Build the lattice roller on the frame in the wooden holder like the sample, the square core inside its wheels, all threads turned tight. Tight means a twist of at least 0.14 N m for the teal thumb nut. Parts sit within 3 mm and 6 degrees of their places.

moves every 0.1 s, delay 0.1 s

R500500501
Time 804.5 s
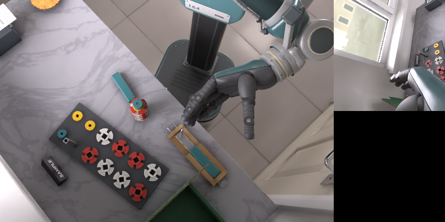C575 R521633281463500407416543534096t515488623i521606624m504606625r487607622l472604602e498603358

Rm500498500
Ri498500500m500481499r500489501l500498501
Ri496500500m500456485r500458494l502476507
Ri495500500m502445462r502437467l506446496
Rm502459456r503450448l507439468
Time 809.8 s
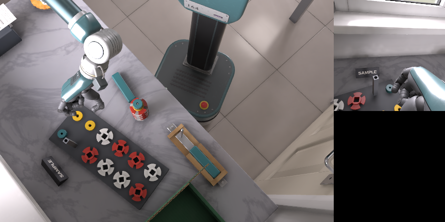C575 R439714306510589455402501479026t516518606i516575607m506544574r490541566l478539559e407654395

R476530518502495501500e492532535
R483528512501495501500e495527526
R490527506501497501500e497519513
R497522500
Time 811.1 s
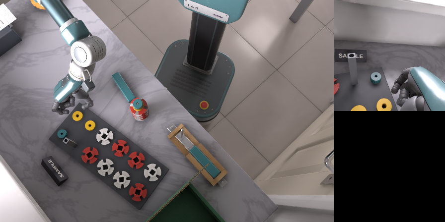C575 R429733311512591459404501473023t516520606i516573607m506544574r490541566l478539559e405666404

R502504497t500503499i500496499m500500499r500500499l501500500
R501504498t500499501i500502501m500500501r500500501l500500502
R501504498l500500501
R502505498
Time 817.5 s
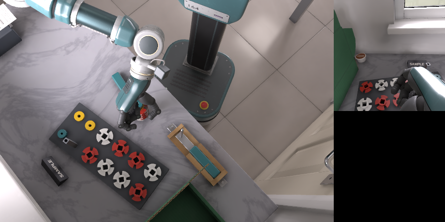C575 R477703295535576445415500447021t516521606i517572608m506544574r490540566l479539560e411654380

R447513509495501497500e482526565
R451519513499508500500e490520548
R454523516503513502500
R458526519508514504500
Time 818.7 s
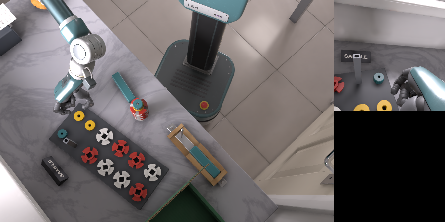C575 R430733311514590459405500468021t516521606i517572608m506544574r490540566l479539560e405667406

hold
hold
R502499500
R502500499
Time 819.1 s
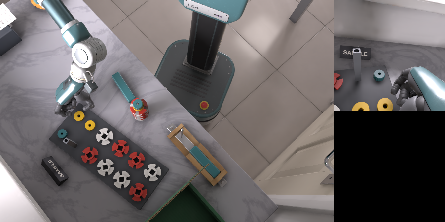C575 R430735311513591460405500468021t516521606i517572608m506544574r490540566l479539560e405668404

R503504497
R503509495
R503511496
R502510497
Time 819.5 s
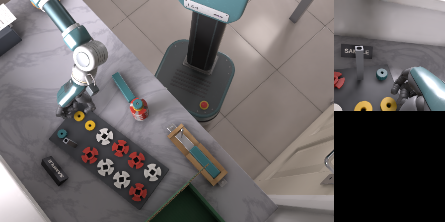C575 R431739309513591460405500468021t516521606i517572608m506544574r490540566l479539560e405669401

R502507499
R502504500
hold
hold
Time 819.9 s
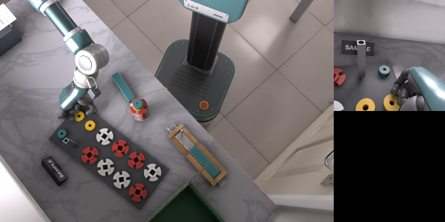C575 R431741308513591460405500468021t516521606i517572608m506544574r490540566l479539560e405669400

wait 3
R501500500t500502500i500498500
R501500500500499500500t501505500i501495500
Ri501495500
R501500501500501500500i501495500
Rt500502500
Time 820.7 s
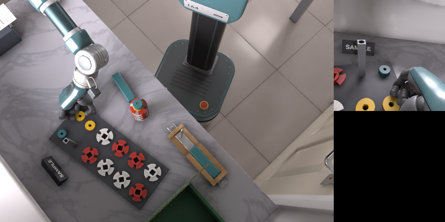C575 R431741308513591460405500467015t517526607i517568608m506544574r490540566l479539560e405669400

Ri500498500
Rt500502500
R501498501t500500499i500498499r500500499
R501492500t500503498i500495498m500500498r500500497l500500498
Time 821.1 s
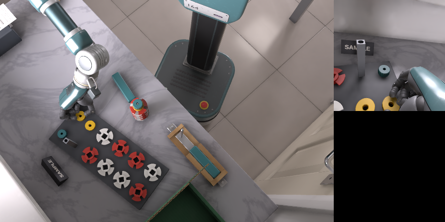C575 R431741309513591460405500468011t517528606i518565608m506544574r490540566l479539560e405669400

R502484499499500500500i501495498m500500497l501500497
R508474496496501499500t501504499m500500497r500500497
R515467493492501498500t500499502i499503502m500500502r500500502l500500502e500491503
R524464489488502496500t500498502i499504502m500500502r500500502l500500502e501491496
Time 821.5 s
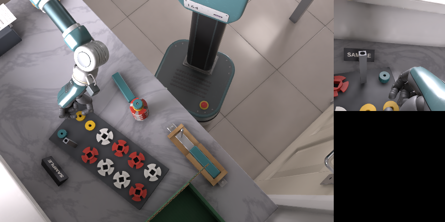C575 R433731307514588455405499469006t517531605i518561606m506543572r490540564l479539557e405667401

R530464485486503495500t500498501m500500502
R535466483485503495500m500500501r500500501l500500501
R537467483485502496500
R539469484487501496500
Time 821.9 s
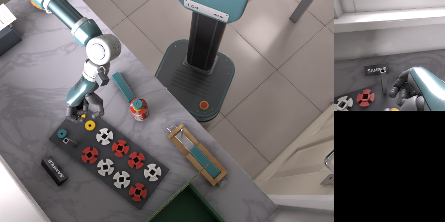C575 R445719300517578439404500473010t517529606i518565608m506543574r490540566l479539559e405665396

R541471486490500497500e507489467
R544475489494496498500e511486466
R547478491498493500500e513483466
R549482495502492501500e517482464
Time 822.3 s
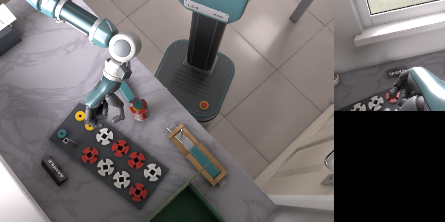C575 R462707294522569431405500470010t517529606i518565608m506543574r490540566l479539560e409660381

R551487498506492502500e521480461
R553492501509493504500
R554497504512496505500
R554502507513500506500
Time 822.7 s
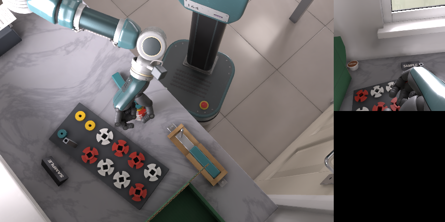C575 R486703295525578442408499460010t517529606i518565608m506543574r490540566l479539560e422650358

R552505508514503506500e553483449
R547507509513505505500e554477459
R539508508512505504500e549480470
R527508507508504503500
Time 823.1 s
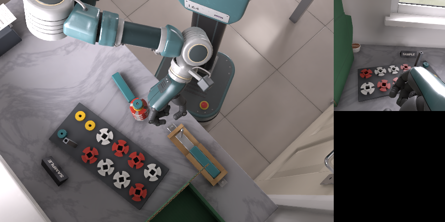C575 R505706298515589456406499466010t517529606i518565608m506543574r490540566l479539560e444641340

R516508504505503502500
R507505502
hold
hold
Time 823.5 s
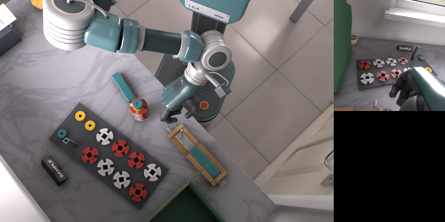C575 R508708299513591460405499468010t517529606i518565608m506543574r490540566l479539560e450642337

hold
hold
R495495499498500500500t499494500i499506500
R487490498496500499500t499492501i499508500
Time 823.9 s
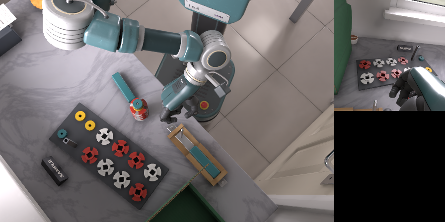C575 R508707299513590459405499468012t517528606i517566608m506543574r490540566l479539560e449641337

R473488496491500497500
R461489494486500495500t500497500
R450492493484500494500
R446495493483500494500
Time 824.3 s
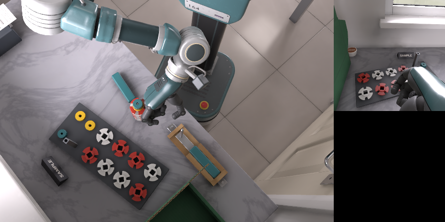C575 R493703296518581444405500468021t517521607i517573608m506543574r490540566l479539560e433642350

R445499494485501495500
R446503495487501496500
R447510499492500498500e463523557
R448516504497499499500e469521559
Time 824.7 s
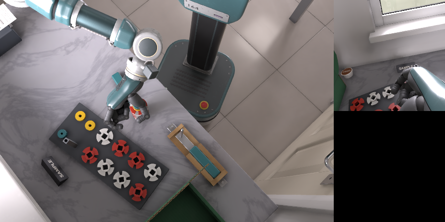C575 R472703293523569431405500469021t517521606i517573608m506543574r490540566l479539560e418649367

R451521510502498501500e476520558
R454525515507497503500e483518554
R457527520511498505500e489514547
R460526523513500506500
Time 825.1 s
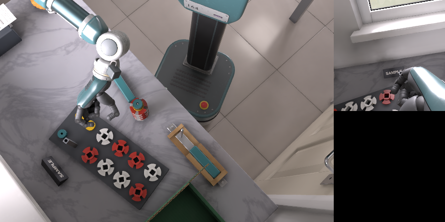C575 R449714299523575438406500465021t517521606i517573608m506543574r490540566l479539560e406659394

R462528525515501506500
R465530525516502505500e497517527
R472531520514502505500
R480531514511502504500
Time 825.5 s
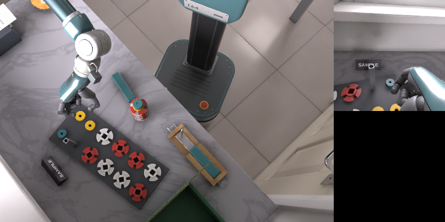C575 R435725309517587453406500467021t517521606i517573608m506543574r490540566l479539560e405663404

R490526505506501503500e499512498
R497519500503501502500e499513495
R500509499e499508498
R501502500e500502500
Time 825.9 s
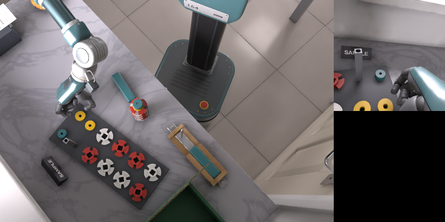C575 R431736311513591460405500468021t517521606i517573608m506543574r490540566l479539560e405668404

hold
hold
R503504498
R504509495
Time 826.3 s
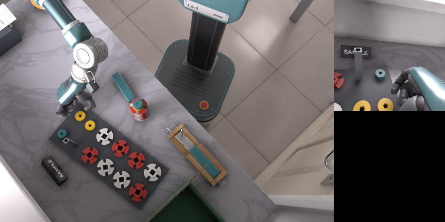C575 R431736310513591460405499468021t517521606i517573608m506543574r490540566l479539560e405668403

R503511495
R502510497
R502507499
R502505500
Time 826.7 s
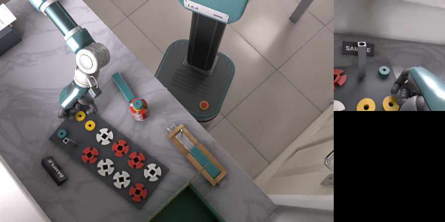C575 R432740309513591460405499468021t517521606i517573608m506543574r490540566l479539560e405669400

hold
hold
hold
R501499501500499500500t500505500i500495500
hold
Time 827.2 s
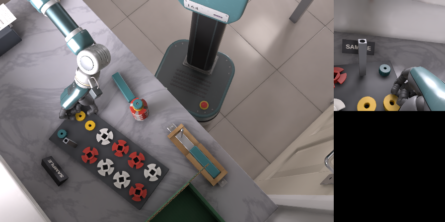C575 R432741309513591460405499468021t517521606i517572608m506543574r490540566l479539560e405670399

Ri501495500
R501499500500501500500i500496500
Rt500501500i500497500
Rt500502500i500498500
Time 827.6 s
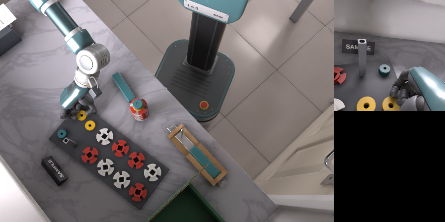C575 R432741309513591460405500468013t517526607i517566608m506543574r490540566l479539560e405670400

Rt500499500
R501498501t501501499i501496499m500500499r500500499l500500499
R502491501t501501500i500499500m500500501r499500500l501500500
R503482499499500500500t500502499i500498499m500501500
R510470495495501498500t500501500i500502500m500500501
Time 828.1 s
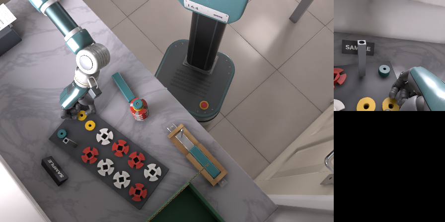C575 R432740309513591460405500468010t518528606i518563608m506543574r490540566l479539559e405669400

R519462491490501497500i500501500e501492501
R528460487486502496500e501491493
R534461484483502495500e503492484
R538464482483502495500
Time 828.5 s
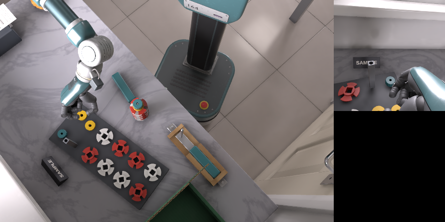C575 R438725305516585449405499470010t517529606i518565608m506543575r490540566l479539560e405666399

R541466482485502495500
R545469483489500496500
R548472485493497498500e512486459
R551477489498494500500e516481458
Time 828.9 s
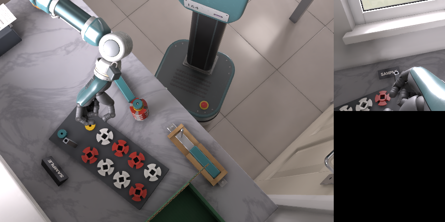C575 R457709296520570431404500472010t518529606i518565608m506543575r490540566l479539560e409661382

R554481494503491501500
R556487499508491503500
R557493502511494505500
R559499505513498506500
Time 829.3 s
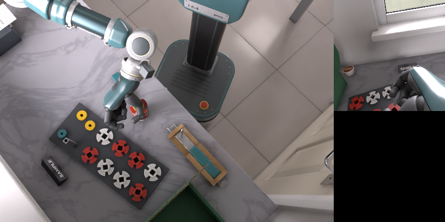C575 R479703294525575438408499461010t518529606i518565608m506543575r490540566l479539560e420652362

R558503508514502506500e553481442
R553507510514504506500e558477451
R546509509513505505500e557476463
R533509507510505504500
